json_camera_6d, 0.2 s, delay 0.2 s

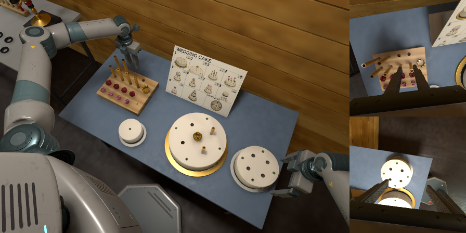R 402 229 786, -9 38 92, -48 79 -37, 128. L -231 -293 1156, 4 45 89, 88 41 -25, 36. Base. Camera 1116, -3 -44 -90
{"right": {"position": [0.402, 0.229, 0.786], "rotation": [0.874, 0.473, -0.112, -0.478, 0.795, -0.374], "gripper": 0.128}, "left": {"position": [-0.231, -0.293, 1.156], "rotation": [0.481, -0.791, 0.378, 0.876, 0.413, -0.249], "gripper": 0.036}, "base": [0.000, 0.000, 0.000]}

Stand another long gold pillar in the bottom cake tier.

{"right": {"position": [0.401, 0.229, 0.786], "rotation": [0.874, 0.473, -0.112, -0.478, 0.795, -0.374], "gripper": 0.128}, "left": {"position": [-0.307, -0.350, 1.198], "rotation": [0.480, -0.794, 0.374, 0.876, 0.416, -0.243], "gripper": 0.036}, "base": [0.000, 0.000, 0.000]}
